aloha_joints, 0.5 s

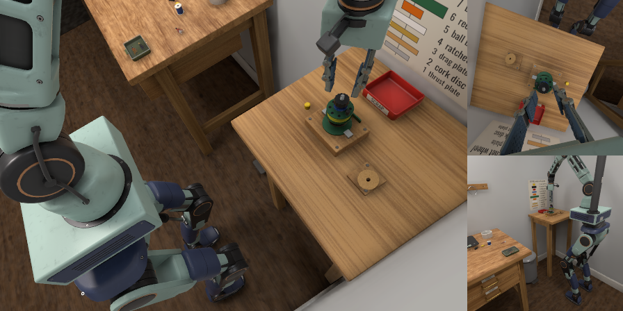R joints -10 35 -27 92 18 57 124, 551 -81 993, 0 0 -100, -56 83 0, 40. Torso joints 381. Base. Camera 243 -357 1479, 8 48 -87, 85 -50 -19
[-0.181, 0.606, -0.467, 1.612, 0.310, 1.000, 2.163, 0.29, 0.381, 0.000, 0.000, 0.000]

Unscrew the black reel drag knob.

[-0.161, 0.656, -0.451, 1.638, 0.339, 0.928, 2.139, 0.29, 0.381, 0.000, 0.000, 0.000]
